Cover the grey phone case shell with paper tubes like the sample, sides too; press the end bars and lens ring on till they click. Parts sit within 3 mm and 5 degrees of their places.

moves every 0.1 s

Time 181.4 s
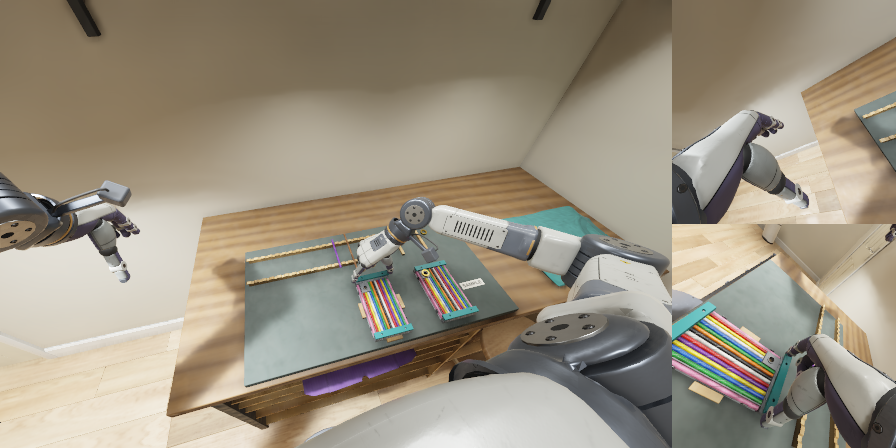C545 R524643341503600501404503473065t515492624i515598625m506545563r490542556l478542551e612582306 L402588317500600500544500410096t515512623i521394624m504394625r487393622l472396602e365552226

R501504497
R500503498
R501502498
R501502498
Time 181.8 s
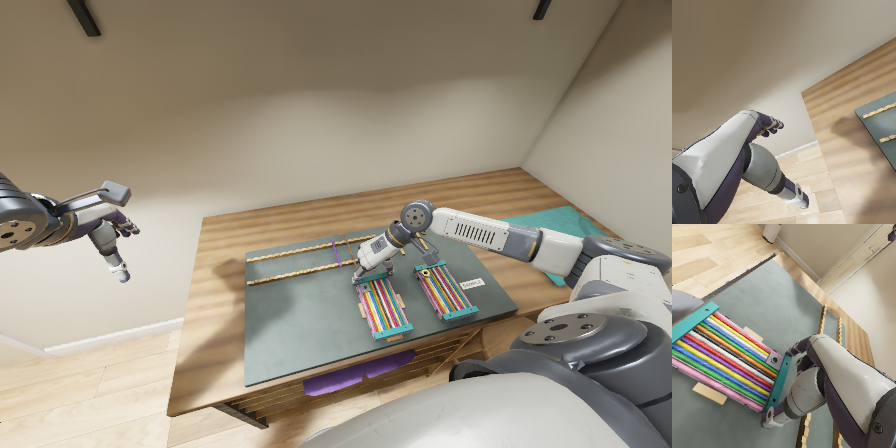C545 R524644340503600501404503473065t514492624i515598625m506545563r490542556l478542551e612582305 L402588317500600500544500410096t515512623i521394624m504394625r487393622l472396602e366552226

R500502499t502518503r500501500
R500502501
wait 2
R500501500t501513502i500488502
Rt500504501i500496501
Rt500499500i500501500
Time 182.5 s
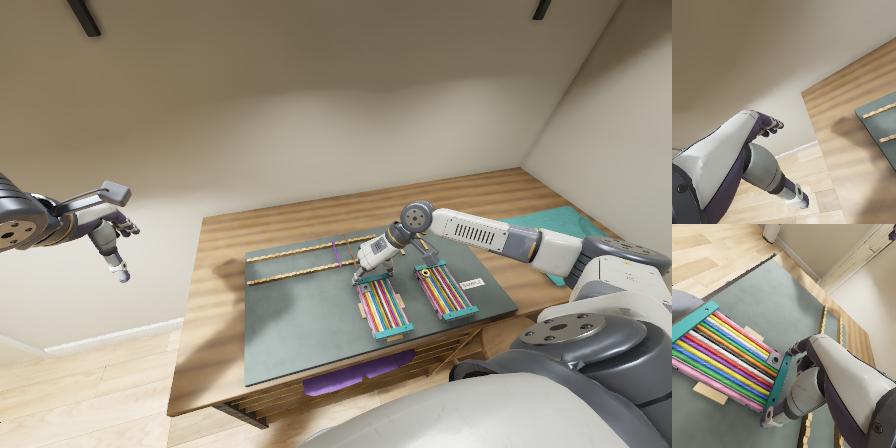C545 R524645340503600501404503473067t515491624i515600625m506545563r490543556l478542551e612582305 L402588317500600500544500410096t515512623i521394624m504394625r487393622l472396602e365552226

Rt500497500i500503500
Rt500496499i500504499
Ri500506498m500499505r500498503l500498504
Ri500504499m500499506r500499503l500499503
Rm500500506r500498506l501498506
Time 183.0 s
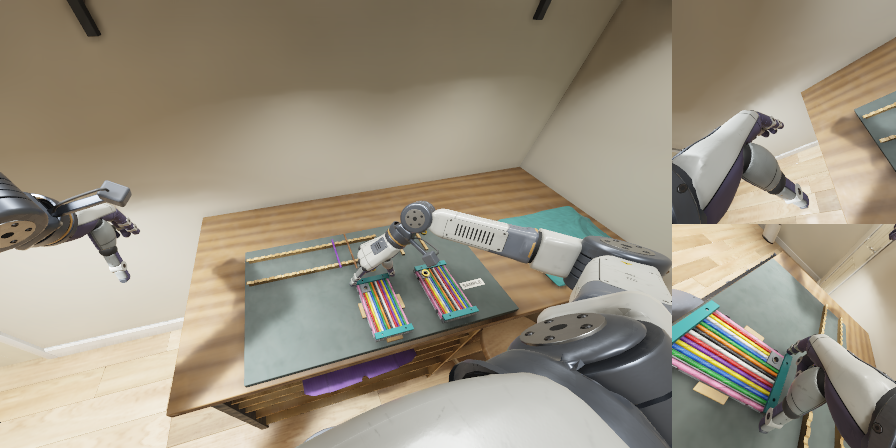C545 R524645340503600501404503473073t515487623i515606623m506544567r490542558l478540554e612582305 L402588317500600500544500410096t515512623i521394624m504394625r487393622l472396602e365552226

Rt500501500m500500506l501500503
Rt500501500m500500505l500500503
R500499500m500499504r500500502l500500502
R500495500500500502500r500500502
